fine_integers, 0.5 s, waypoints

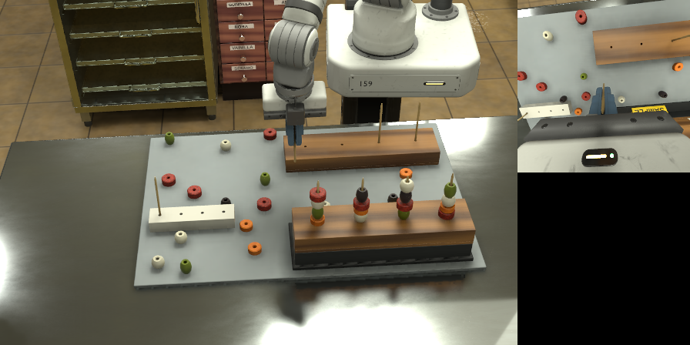R 521 -197 1035, -14 0 -99, -9 100 1, 3. Camera 1651 -162 1930, -75 -7 -65, -6 100 -4
52071,-19650,103534,1308,-30013,-53,293

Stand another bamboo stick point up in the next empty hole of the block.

47190,-9858,102557,1329,-29956,33,0
